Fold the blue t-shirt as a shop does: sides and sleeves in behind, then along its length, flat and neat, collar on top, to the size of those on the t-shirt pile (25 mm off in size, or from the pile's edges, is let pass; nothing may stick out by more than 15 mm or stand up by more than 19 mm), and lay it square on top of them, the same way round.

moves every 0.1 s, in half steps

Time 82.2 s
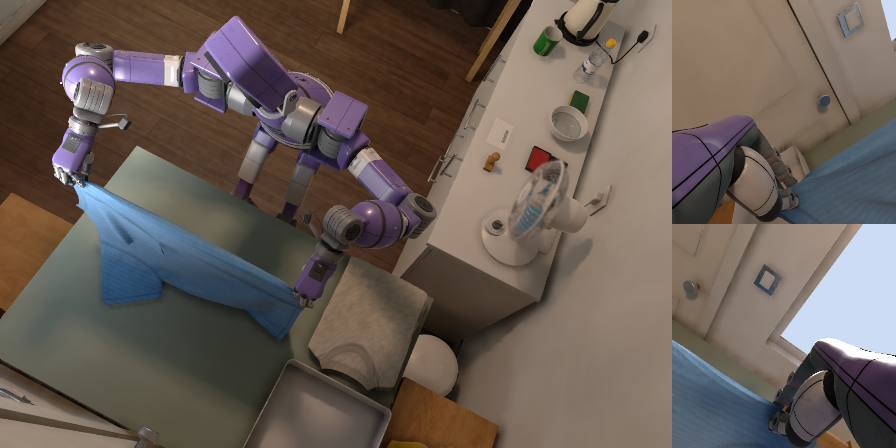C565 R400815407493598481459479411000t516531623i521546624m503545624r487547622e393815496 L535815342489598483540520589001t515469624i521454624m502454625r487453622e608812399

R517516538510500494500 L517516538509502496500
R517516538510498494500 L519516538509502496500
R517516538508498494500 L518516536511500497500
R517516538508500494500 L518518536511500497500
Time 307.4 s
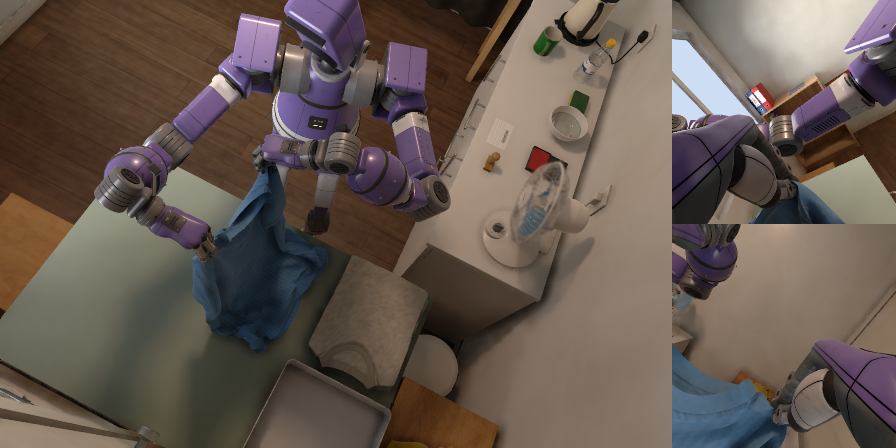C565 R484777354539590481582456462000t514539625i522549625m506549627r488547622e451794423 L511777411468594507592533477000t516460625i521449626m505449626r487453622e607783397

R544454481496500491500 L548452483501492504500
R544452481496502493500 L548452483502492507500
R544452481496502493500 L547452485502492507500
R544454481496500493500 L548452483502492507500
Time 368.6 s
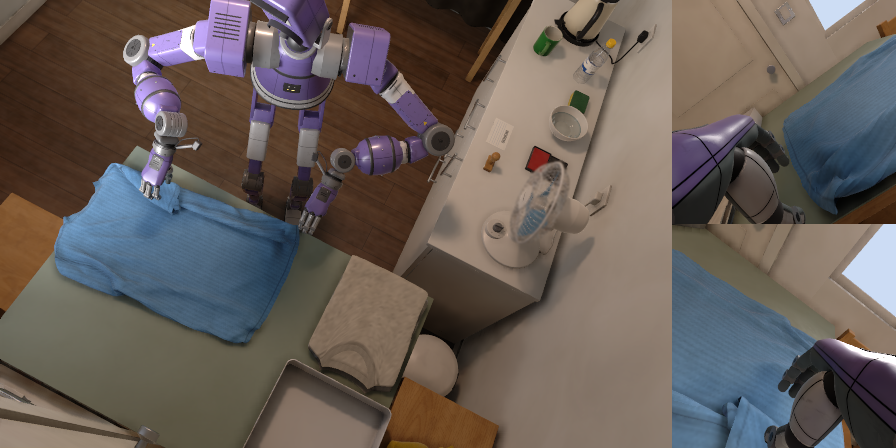C565 R436880437500600500456500410040t515521624i521575625m504577625r487576622e416843527 L545883420486595472541532585049t515485624i521421625m504421625r488421621e635833473

R508542461512500493500t500499501i500499501r500498500 L454530503512500495500
R508542463510500494500t500500501i500499500r500498500 L456532501510500494500e455528466
R505544474505500497500t501512498i500492498m500495499r500499500 L472538497507500496500e467520477
R503550488502500499500t500501500i500498500m500498500 L483544495505500497500
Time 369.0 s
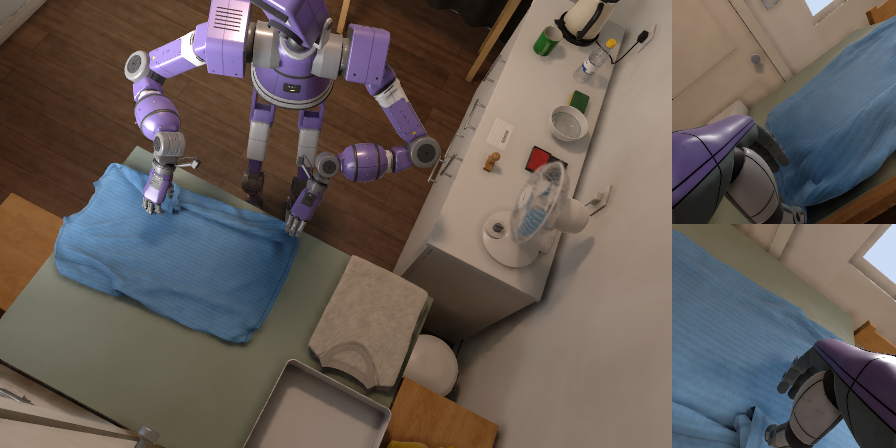C565 R438889430504600508456509410036t515523624i521572625m504575625r487574622e418848518 L536891420490597478542524587049t515485624i521421625m504421625r488421621e626839466

R502548499502500499500t500505499i500497500 L490548497504500499500
R503546503t499493501i500503501m500500501 L494546498504500499500
R502528501 L497528497
R502512501m500499500
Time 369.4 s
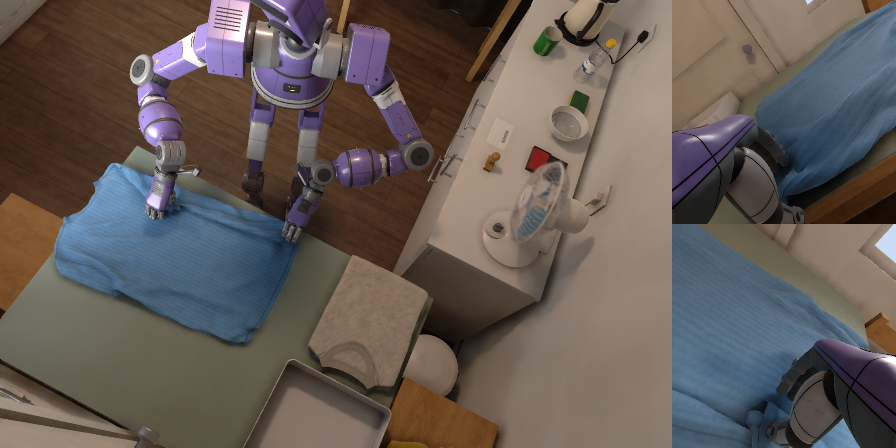C565 R438898430504599509457510411034t515523624i521571625m504573625r487573622e421851519 L535899420491598481542521588049t515485624i521421625m504421625r488421621e623843466

hold
hold
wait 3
R500502500
R500504500498500501500 L500502500t500497500i500502500m500502500r500503500
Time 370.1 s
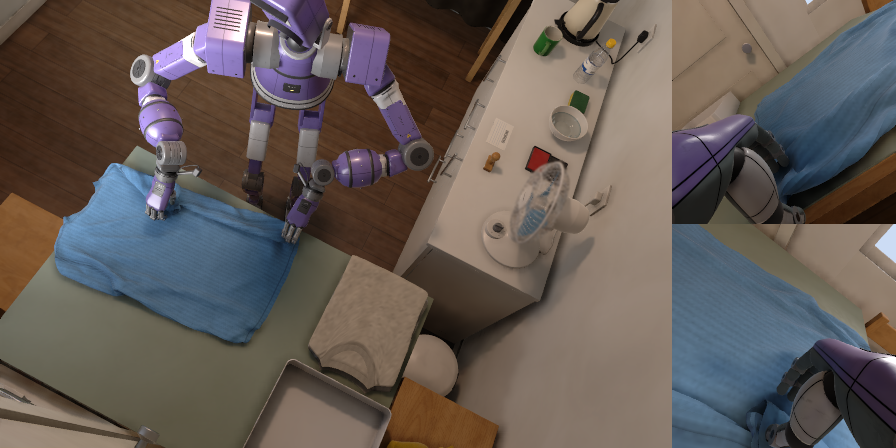C565 R438898430504600509456510411036t515521624i521572625m504573625r487573622e421851519 L535899420491598481542521588049t515485624i521421625m504421625r488421621e623843466

R499506502493500502500 L500504500t500495500i500505500m500505500r500505500
R499504502491498504500 Lt500496500
Lt501492499i500504500m500502500r500505500
Lt500499500i500501500m500501500r500501500
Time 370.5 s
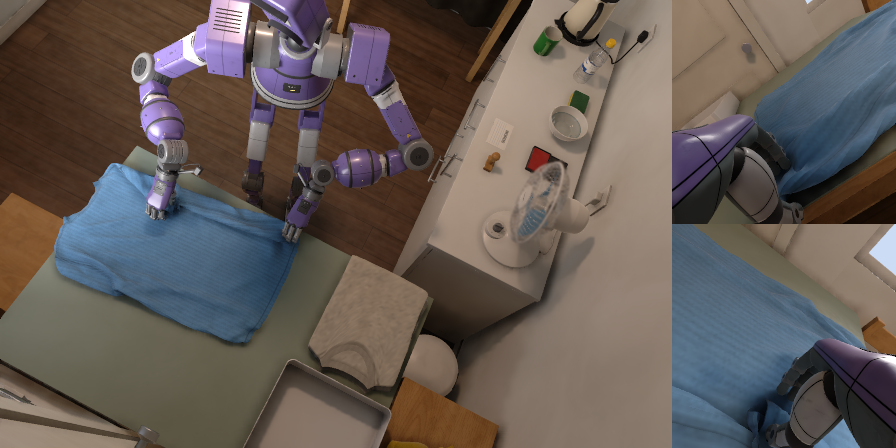C565 R438899430502600504457505410036t515521624i521572625m504573625r487573622e421851521 L535900420491598481542521588040t515480624i521426625m504425625r488426621e623843466

Lt500492499i500504500m500502500r500505500
Rt500501500i500499500m500499500r500495500 Lt500500501i500502500r500502500
Rt501510498i500495499m500498499r500494500 Lt500498500i500504500m500505500r500503500
R500502500t500503500i500497500m500498500r500498500 L500502500t500495500i500503500m500502500r500503500
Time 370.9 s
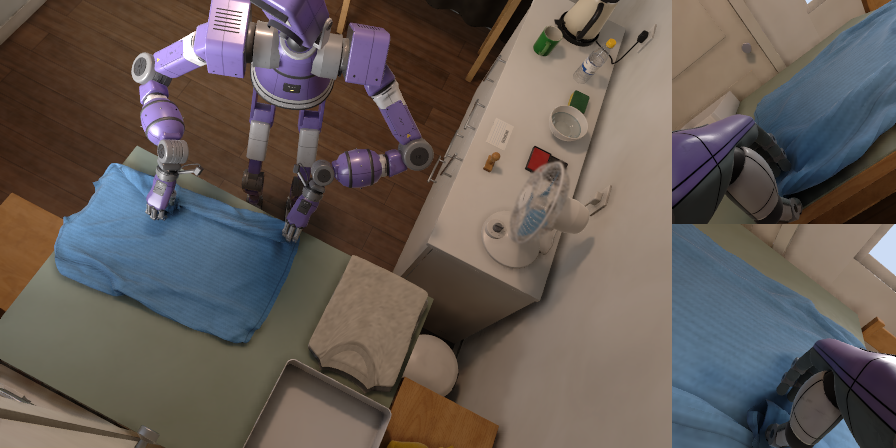C565 R438899430502600504457505410033t515523624i521571625m504572625r487569622e421851521 L535900420491598481542521588034t515477624i521429625m504428625r488429621e623843466

Rt501506499i500497499r500497500 Lt501480495i500511498m500506499r500504500
Rt501515496i499491498m500495499r500497500 Lt503469489i500517495m500508497r500504500
Rt500499500i500501500m500501500r500499500 Lt503474491i500514496m500508498r500504500
Rt500505499i500497500m500498500r500497500 Lt501494498i500505499r500505500
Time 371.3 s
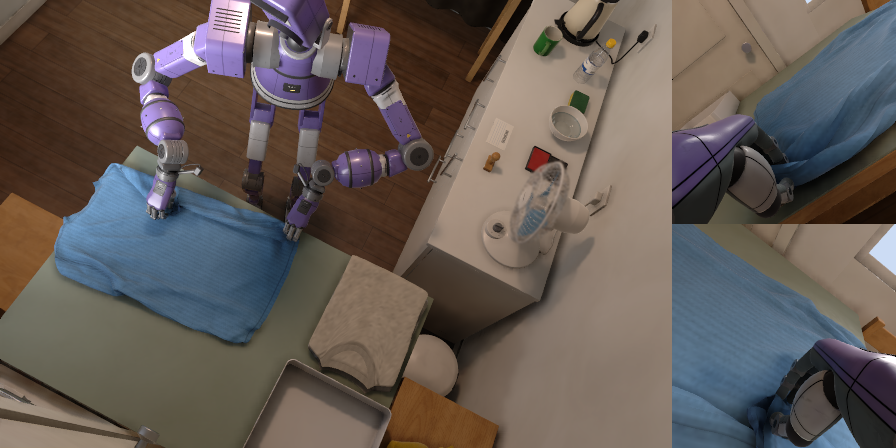C565 R438899430502600504457505410016t516535622i521564624m504568624r487566622e422851521 L535900420491598481542521588002t517455618i521441623m504436623r488434621e623843467

Rt499491502i500505501m500500501r500503500 Lt499504503i500500501m500500501
Rt500498502i500498501m500496501r500498500 Lt500496499i499506499m500502500r500504500
Rm500496501r500499500 Lt500496499i499505499r500503500
Rt500503501i500496500m500495500r500495500 L500502500t502486494i499511497m500506499r500503500
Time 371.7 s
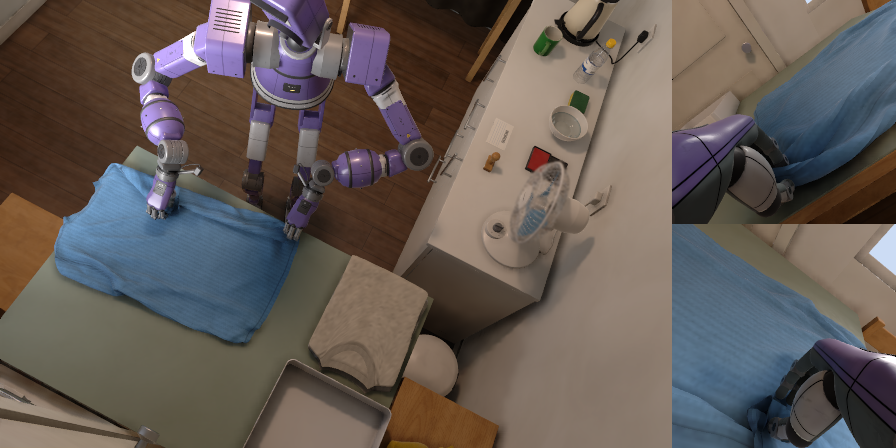C565 R438899430502600504457505410022t515529624i521565626m504566626r487566622e422851521 L535900420491598481542521588002t516456620i521442623m504438623r488439621e623843467

Rt500505500i500495500m500494500r500495500 Lt503481491i500513495m500507498r500503500
Rt500508498i500495499m500497499r500494500 Lt503480490i500514494m500507498
Rt502520493i500488496m500494497r500494500 Lt502482492i500514495r500503500
Rt503529487i499483493m500491496r500495500 Lt501486494i499512496m500504500
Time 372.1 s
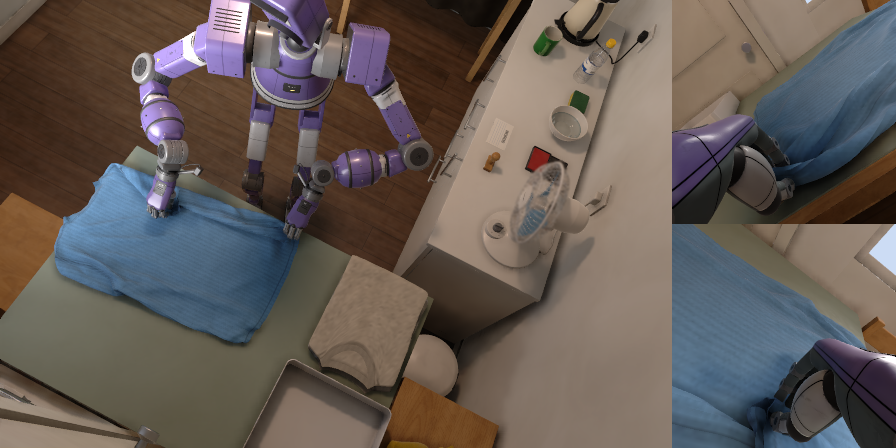C565 R438899430502600504457505410006t515538623i521558624m504561625r487559622e422851521 L535900420491598481542521588000t517455620i522441624m504442623r488442621e623843467

Rt503521491i499488495m500493497 Lt501489496i499511497m500503500r500502500
Rt503521489i499486494m500495498 Lt502480490i498517493m500506498r500502500
Rt503523488i500485494m500496498r500499500 Lt502477488i498518492m501508497r500502500
Ri500484494m500495499 Li499519492r500502500
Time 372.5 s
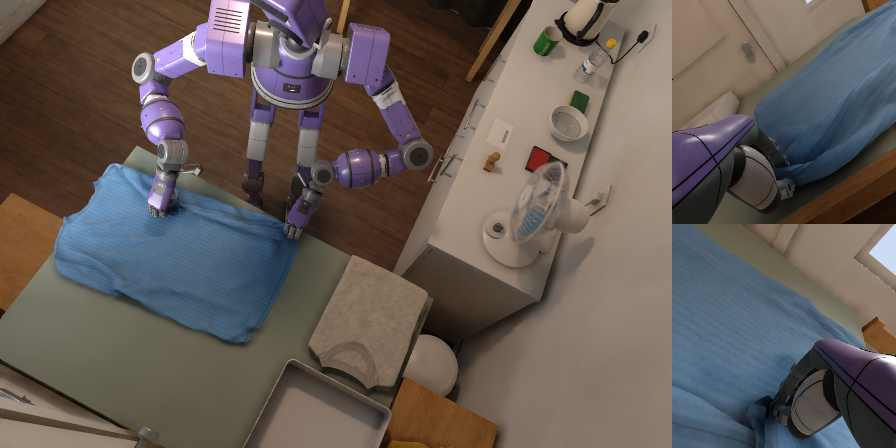C565 R438899430502600504457505410000t515543621i521557624m504556622r487556622e422851521 L535900420491598481542521588000t516455621i520442625m504443624r488445621e623843467

Rt504523488r500499500 Lt503477488
Rt504523488i498483493m501494498r500498500 Lt503476488m500507497r500501500
Rt504523488i497482493 Lt502476487i497519492r500501500
Rt504524488m501494498r500498500 Lt502476487m500508497r500501500
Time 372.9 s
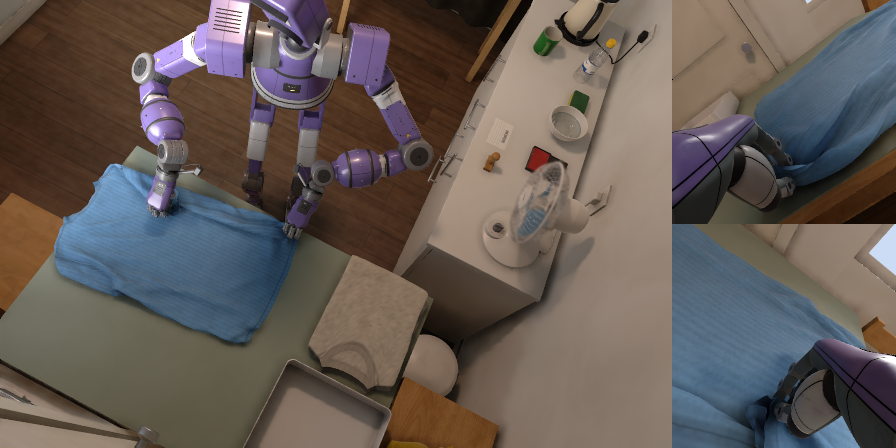C565 R438899430502600504457505410000t515545621i521557625m504555623r487554622e422851521 L535900420491598481542521588000t517455621i524442625m504444624r488446621e623843467

Ri499481492 Lt502476487i495519492r500501500
Rm500493497r500498500 Li496520492r500501500
Rt504524487i500479491 Lr500501500
Rt502524487m500492497 Li499521491m500508497r500501500
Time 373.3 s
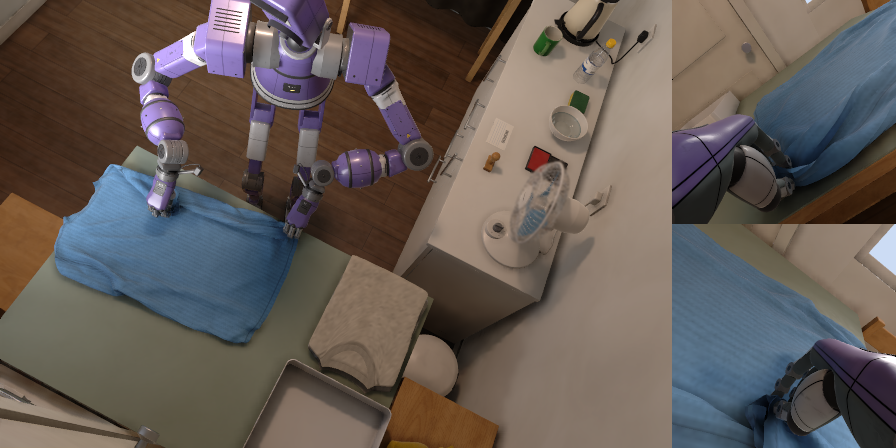C565 R438899430502600504457505410000t517546621i526557625m504555624r487552622e422851521 L535900420491598481542521588000t517454621i525443625m504445624r488447621e623843467

Rr500499500 Lt502476487r500501500
Lt502476487r500501500
Rr500499500 Lt502476487m501507497r500502500
Rt503524487
Lt502476487
Li493520491
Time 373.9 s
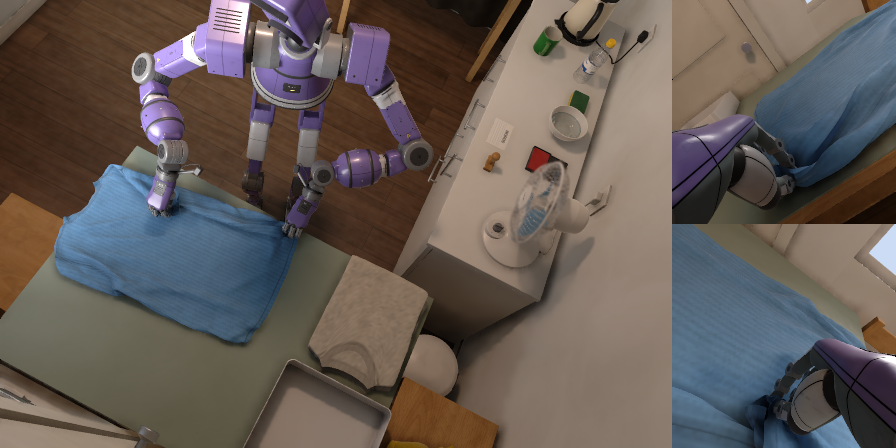C565 R438899430502600504457505410000t517546621i526557625m503554624r487551622e422851521 L535900420491598481542521588000t518453621i527443625m504446624r488449621e623843467

hold
R498490499500502500500m501492496 L499494496502500499500i495521491
R492468500498508501500 L500480485505500497500t505476487i500523490m501508496
R485448500498512501500 L498466477507500498500
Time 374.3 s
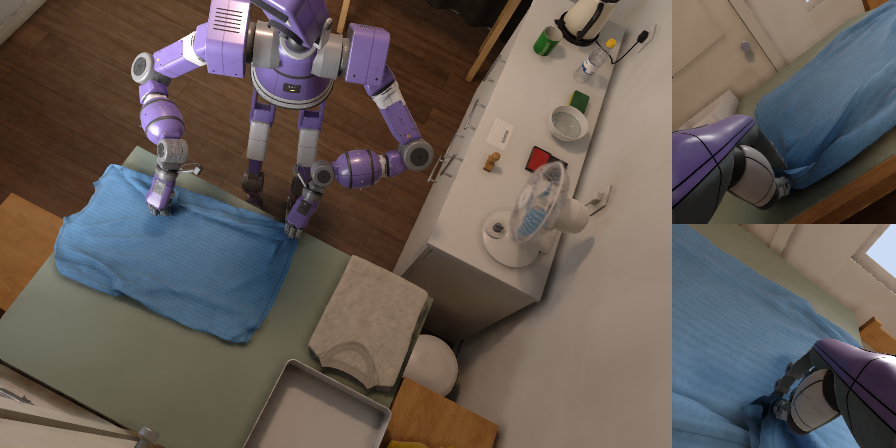C565 R437896430502600504455504411000t517546621i526557625m503554624r487551622e421851521 L535899419492598483543519588000t513452621i517441626m503446624r488450621e623842465

R483442502498512501500e483480494 L498462475507500498500i502524490
R483440502498512501500 L498460475507500496500
R482440499498512501500 L498460475507500496500e493470469
R484440500498512501500 L498460475507500496500t504475486m501510495r500501500e493468469
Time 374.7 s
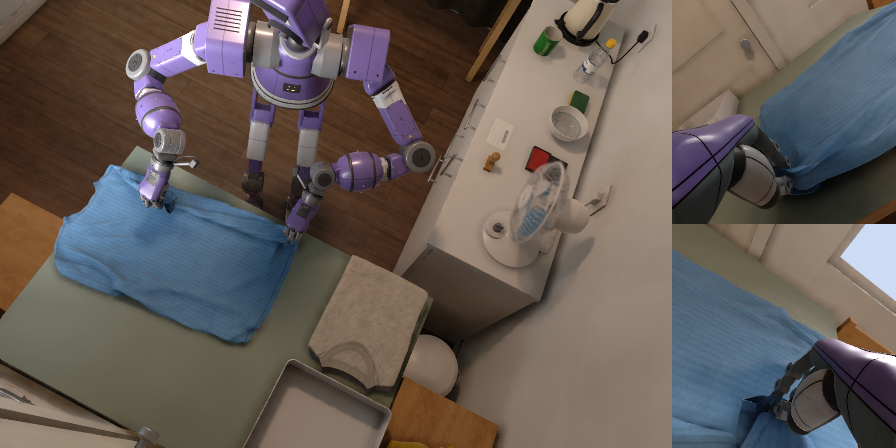C565 R434884430501600501447502415000t517546621i526557625m503554624r487551622e418847520 L535890414494599488543514589000t515453621i522442626m504445625r488450621e622837459

R482440499497512503500 L501462473507500496500
R481440501498512501500 L499466473507500496500
R477438502499514502500 L496472466509500496500
R474438504500516500500 L494480461512500495500
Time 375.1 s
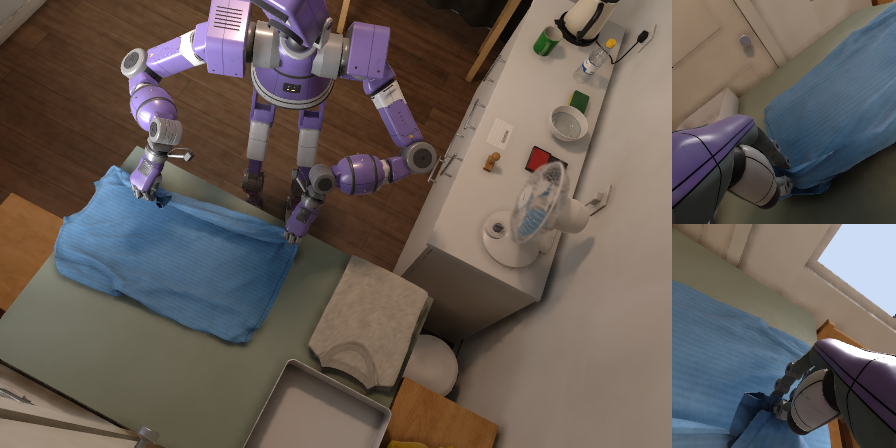C565 R430871430500600500439500420000t517546621i526557625m503554624r487551622e415844517 L534883408497600494543507590000t515453621i522442626m504445625r488450621e620831454

R472438503500518500500 L494482459512500495500
R472438505500518500500 L494482459510500494500
R472438505500518500500e483474477 L494484459510500494500
R472440505500518500500e472454480 L494484459510500494500
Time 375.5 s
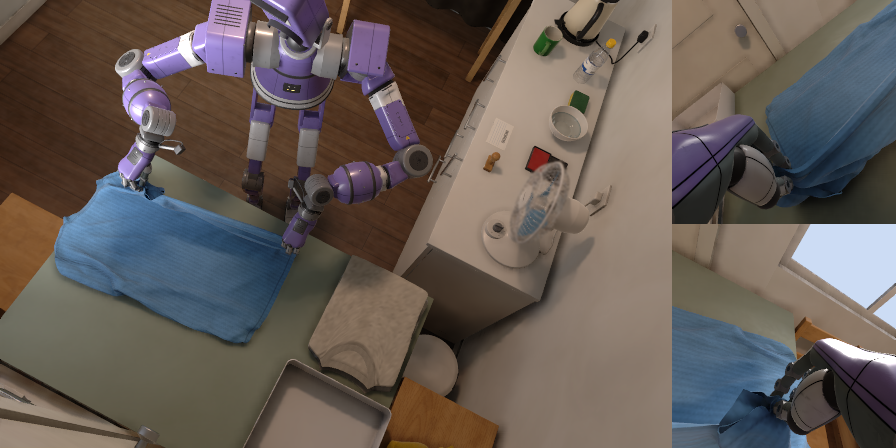C565 R424858431500600499430500429000t517546621i526557625m503554624r487551622e413840512 L533880400501600502544498590000t515453621i522442626m504445625r488451621e614828448

R470438503502518501500e461430484 L494484459510500494500
R476448504502516501500e468432490 L494486467509500496500
R487468503e481458495 L497490479
R496492501e494486500
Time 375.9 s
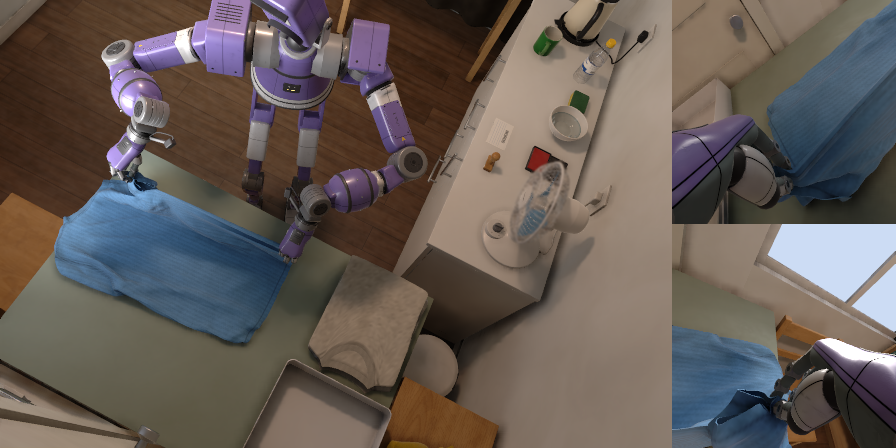C565 R419848432500600500423500437000t517546621i526557625m503554624r487551622e407828510 L532877393504600508544491590000t515453621i522442626m504445625r488451621e610825444

hold
hold
hold
hold
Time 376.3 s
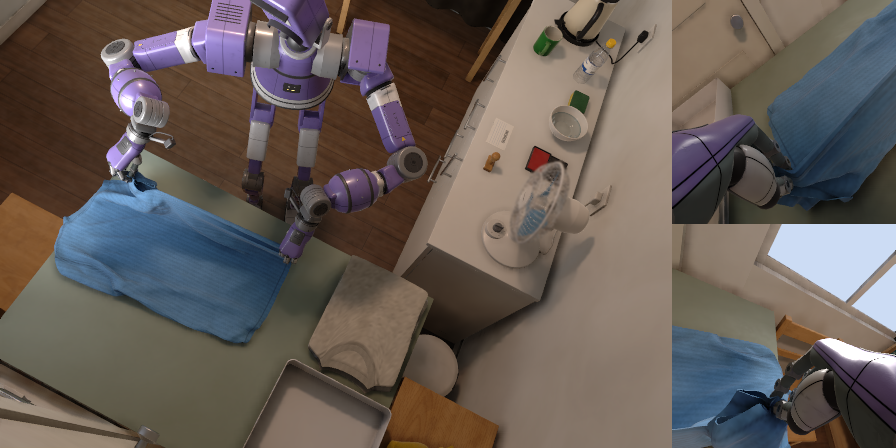C565 R419848432500600500423500437000t517546621i526557625m503554624r487551622e406828510 L532877393504600508543491590000t515453621i522442626m504445625r488451621e610825444

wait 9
L501498498
R500504500e497494503 L497482487496500501500
R500508500e494490507 L494462476491500504500
R499510502e494486509 L492450469488500505500
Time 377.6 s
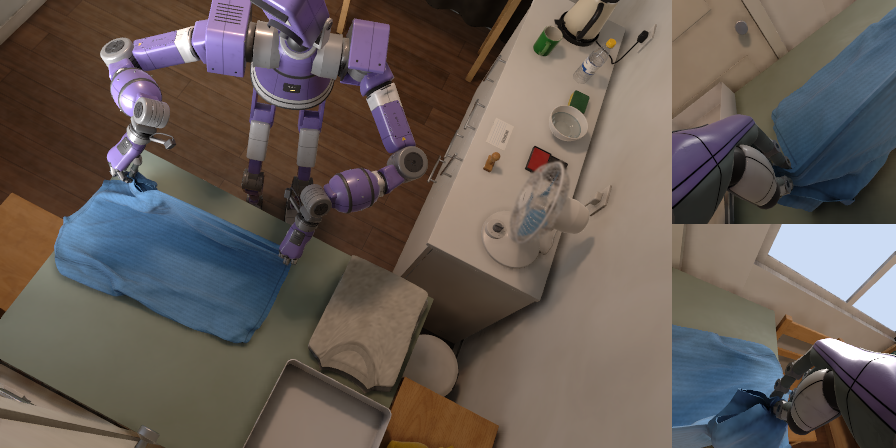C565 R419849432500600500423500437000t517546621i526557625m503554624r487551622e406827511 L532873390503600505544495590000t515453621i522442626m504445625r488451621e609823443

R499510502e496486509 L492450469490500506500
R500510500e496490507 L490450468490500506500
R500512500e501500504 L490450468488500505500
R499514502 L492452469488500505500
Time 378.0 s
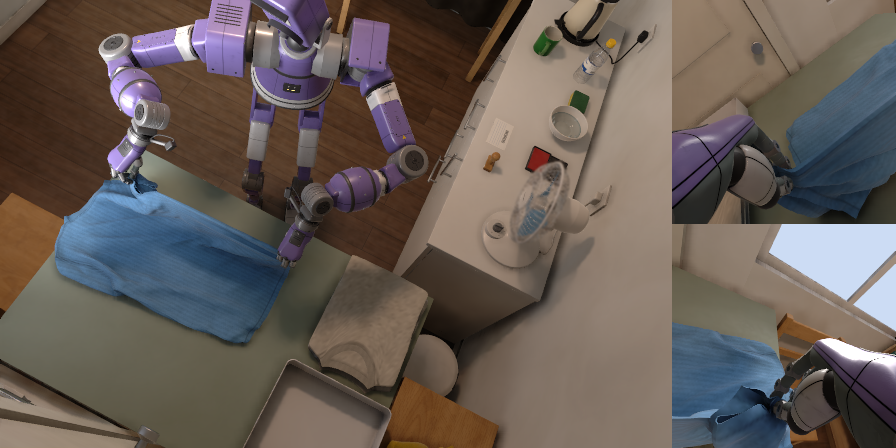C565 R419851432500600500423500437000t517546621i526557625m503554624r487551622e405825512 L529863384499600497544503590000t515453621i522442626m504445625r488451621e608820441

R499510502 L492448467488500505500
R502510501 L488450468490500506500
R502510501 L481446468488498505500
R502510501 L479446470489498503500e483476485
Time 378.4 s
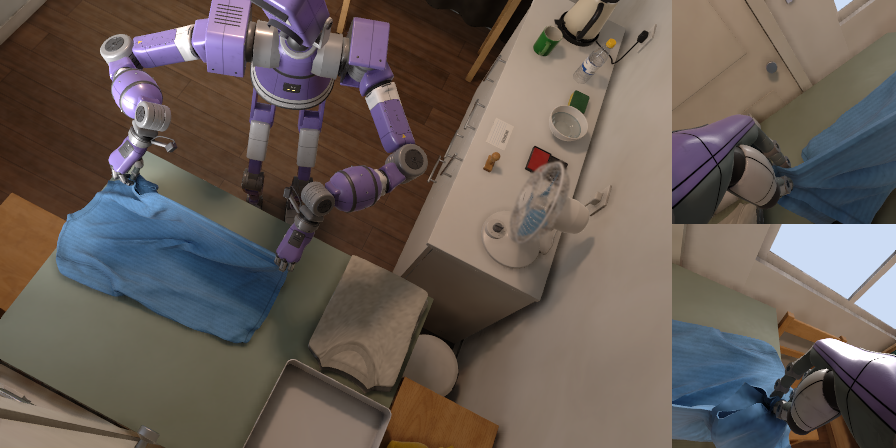C565 R420853432500600500423500437000t517546621i526557625m503554624r487551622e406826513 L527852377495599490543512590000t515453621i522442626m504445625r488451621e606816439

R501510502 L479446470491500504500e481474485
R501508502 L479446468490500506500e481476487
R502508501 L479446468490500506500
R502508501t502525487 L479446468488500505500
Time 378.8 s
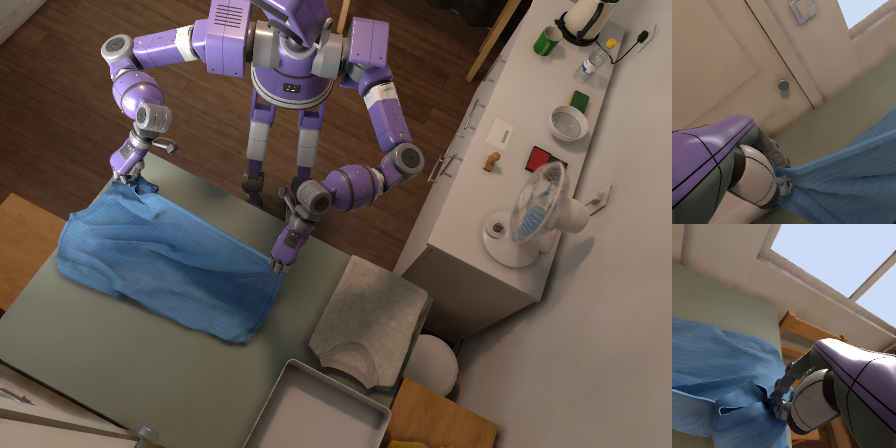C565 R420855432500600500423500437000t517546621i526557625m503554624r487551622e406827513 L522841370492598483542519589000t515453621i522442626m504445625r488451621e602811436

R499508502 L481450470491500504500
R499504502i494480491r500499500 L489468480493500502500
Ri494479491
Rt503525486m501491496
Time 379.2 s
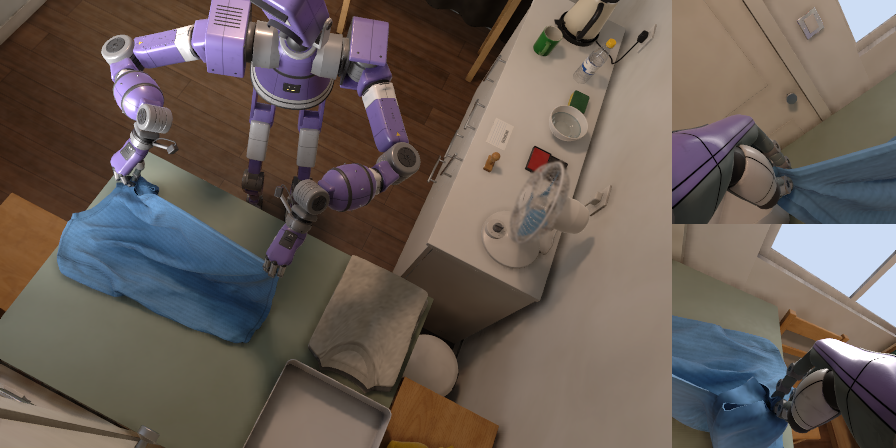C565 R420856432500600500423500437000t516547621i522558626m503555624r487550622e406828514 L519834366490597478542524587000t515453621i522442626m504445625r488451621e598809435

R500500500i497477490 L502500501
hold
Ri500475489r500499500 L502500501
hold
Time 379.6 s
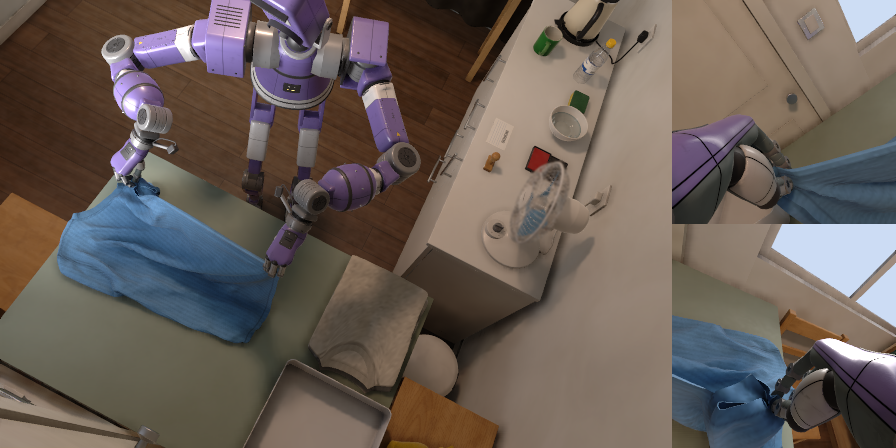C565 R420856432500600500423500437000t519547622i525559626m504551624r487550622e406828514 L519834366490597478542524587000t515453621i522442626m504445625r488451621e599809435

hold
hold
hold
hold
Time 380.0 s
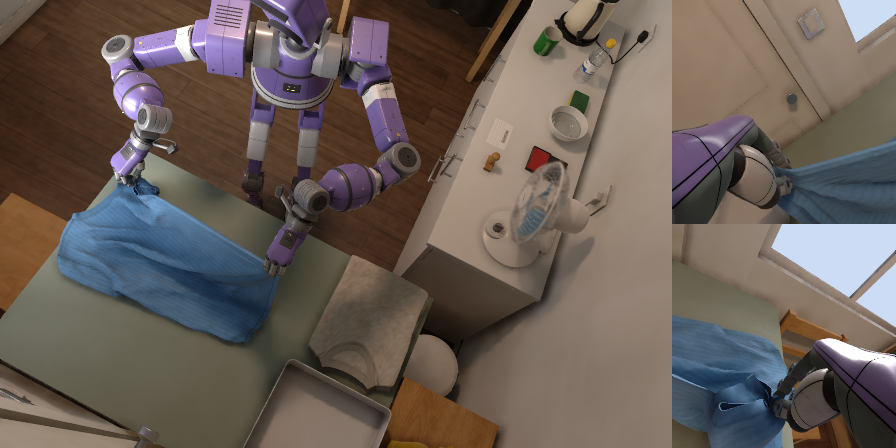C565 R420856432500600500423500437000t518547622i523559626m504551624r487549622e406828514 L519834366490597478542524587000t515453621i522442626m504445625r488451621e599809435

hold
hold
hold
hold
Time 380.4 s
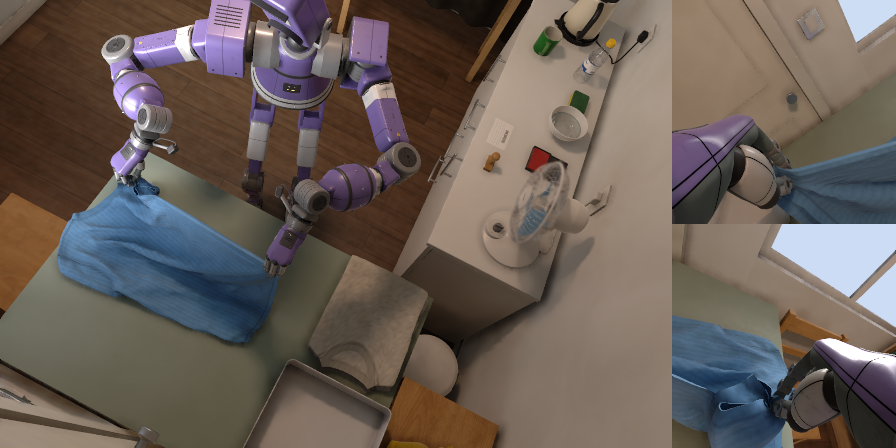C565 R420856432500600500423500437000t518547622i523559626m504551624r487549622e406828514 L519834366490597478542524587000t515453621i522442626m504445625r488451621e599809435

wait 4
R499500498 L501500498
R497500495 L498500493 B498501500
R496500493 L496500491 B495502500
R494500490 L495498488 B493503500
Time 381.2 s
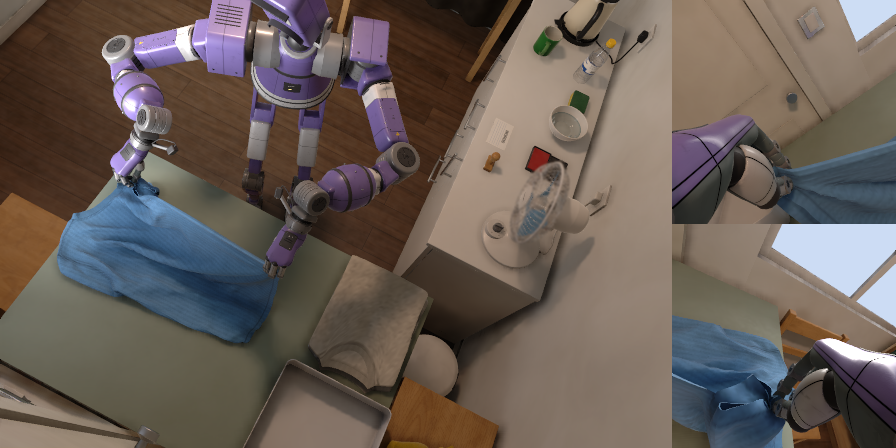C565 R420857432500600500423500437000t518547622i523559626m504551624r487549622e407828514 L519834366490597478542524587000t515453621i522442626m504445625r488451621e598809435

R493500486 L493496486 B492503500
R490500481 L490498481 B491504500
R488500476 L490500477 B489504500
R488500476 L490500477 B488505500
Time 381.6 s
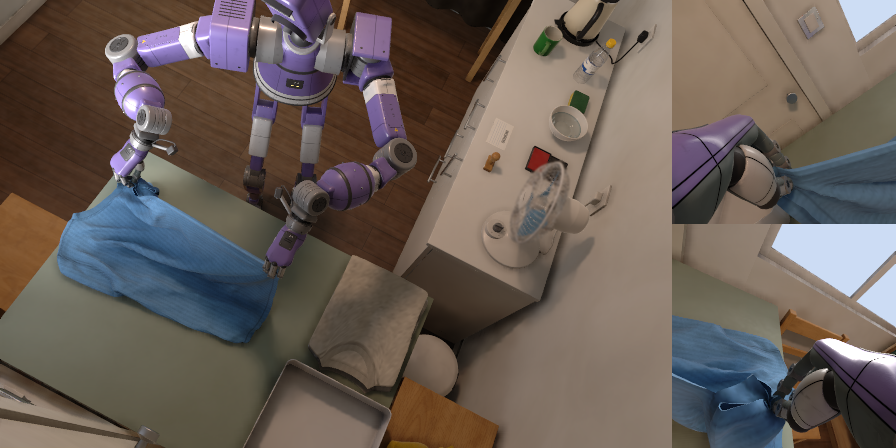C565 R420857432500600500423500437000t518547622i523559626m504551624r487549622e409828515 L519834365490597478542524587000t515453621i522442626m504445625r488451621e596808438

R488498476 L490498477 B487505500
R486500474 L486498474 B485506500
R487500472 L487500472 B485506500
R487500472 L485500471 B485506500
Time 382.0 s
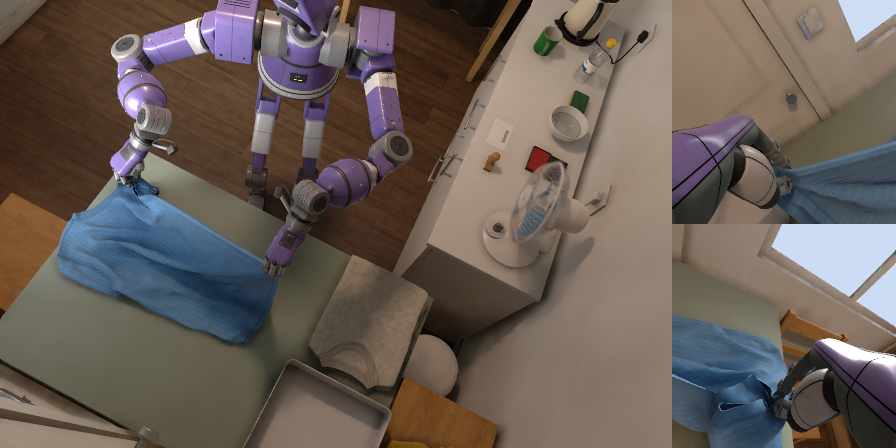C565 R420856432500600500423500437000t518547622i523559626m504551624r487549622e412829516 L519834366490597478542524587000t515453621i522442626m504445625r488451621e593808443

R485500471 L487498470 B485506500
R485500471 L487500470 B485506500
R485500471 L485500469 B485506500
R487500472 L487498472 B485506500
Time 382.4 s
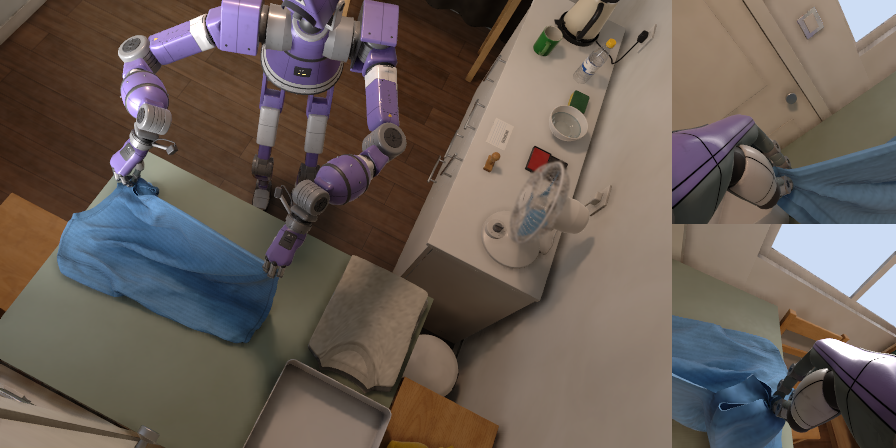C565 R420856432500600500423500437000t518547622i523559626m504551624r487549622e417830517 L519834366490597479542524587000t515453621i522442626m504445625r488451621e588806448

R488500474 L490498475 B487506500
R488500476 L490500477 B488505500
R489500480 L491500479 B489504500
R490502483 L490500481 B491504500
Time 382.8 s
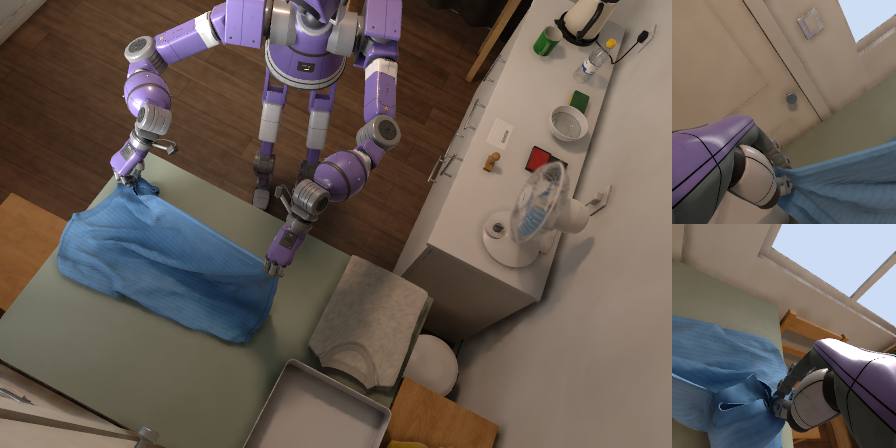C565 R420857432500600500423500437000t518547622i523559626m504551624r487549622e421831518 L519834366490597478542524587000t515453621i522442626m504445625r488451621e584805452

R491500485 L493498486 B492503500
R495500488 L495500488 B494502500
R498500493 L498500491 B496502500
R497500497 L497500495
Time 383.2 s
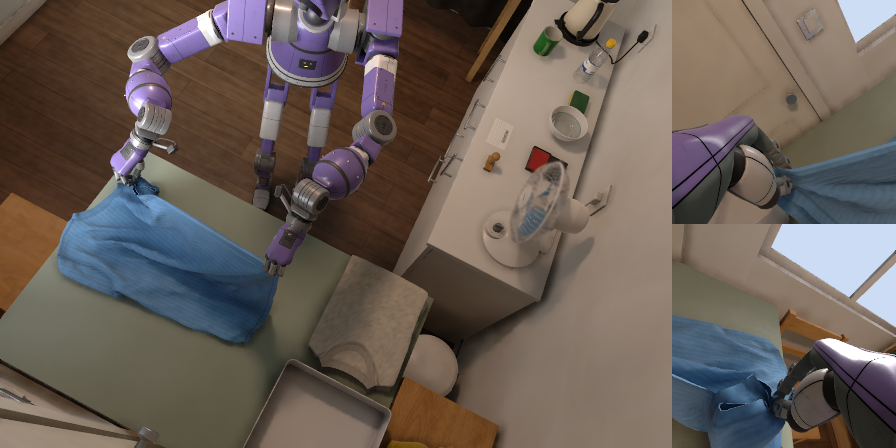C565 R420856432500600500423500437000t518547622i523559626m504551624r487549622e423832518 L519834366490597478542524587000t515453621i522442626m504445625r488451621e581804455

hold
hold
hold
hold
hold
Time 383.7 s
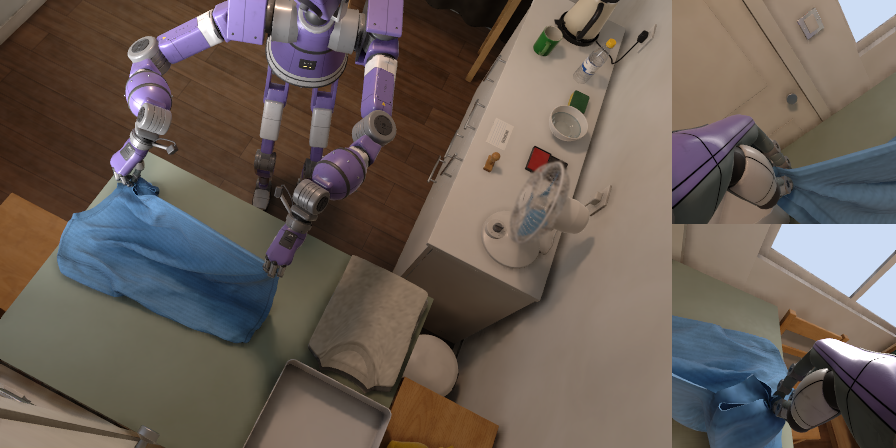C565 R420856432500600500423500437000t518547622i523559626m504551624r487549622e423831518 L519834366490597478542524587000t515453621i522442626m504445625r488451621e581804455

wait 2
R500500500 L500500500
R501502502500498500500 L503504505
R504508516498492501500 L510518517
R507516529497484503500 L519532532
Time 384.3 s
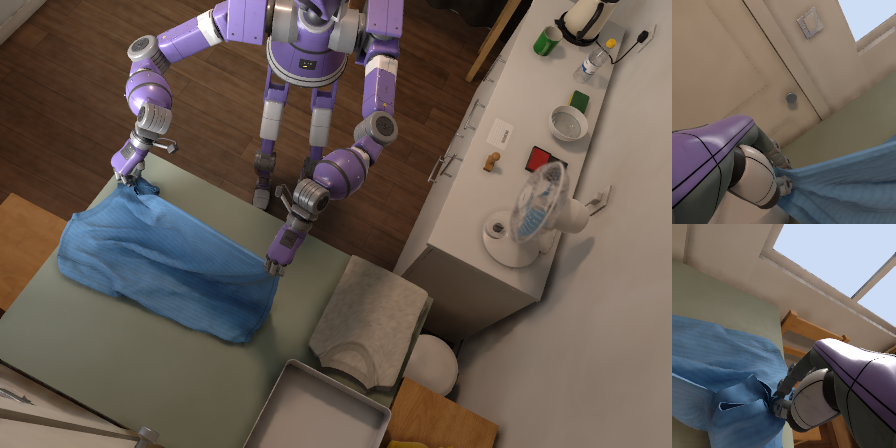C565 R420857433500600499424499435000t518547622i523559626m504551624r487549622e422831520 L520836367490597478542524587000t515453621i522442626m504445625r488451621e584805455

R511520536497482503500 L522540541
R512518534497482503500 L524540541
R512520534497480503500 L524544541
R510520534497480503500 L523542539
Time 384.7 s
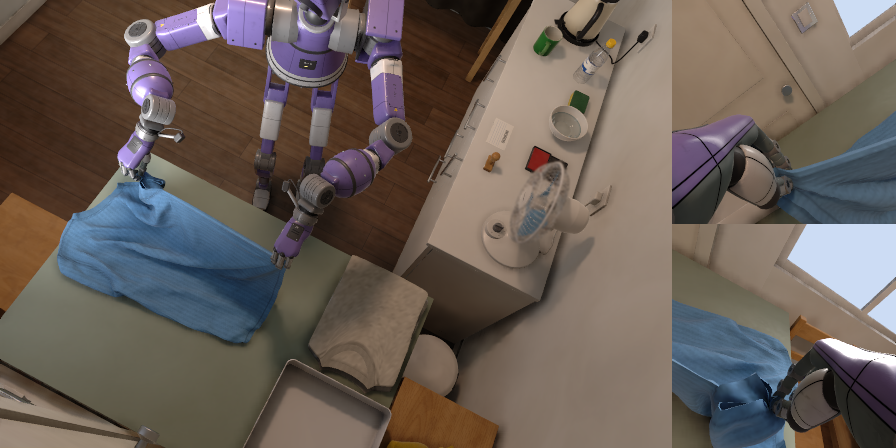C565 R423861440497600497434496425000t518547622i522559626m504551624r487549622e418828532 L524844375490597478542525587000t515453621i522442626m504445625r488451621e596813457

R511520536497480503500 L522542541
R512520534497480503500 L522540541
R512520534497480503500 L524544541
R510520534495480503500 L523542539
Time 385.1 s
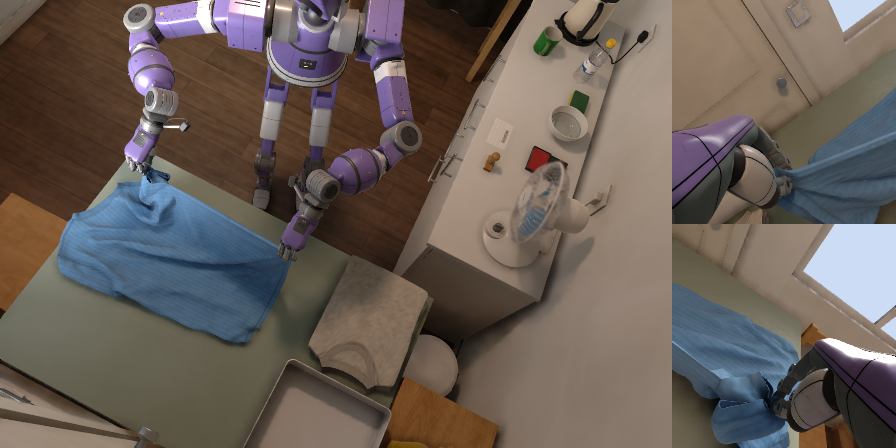C565 R425865446496600494444493418000t518547622i522559626m504551624r487549622e417826543 L528851383490597478542525587000t515453621i522442626m504445625r488451621e605819460

R512524534495480503500 L521542539e537522518
R515528537495480503500 L520544536500500500500e535520517
R517530538495478503500 L518546536
R516530535494478500500 L518544536499500502500
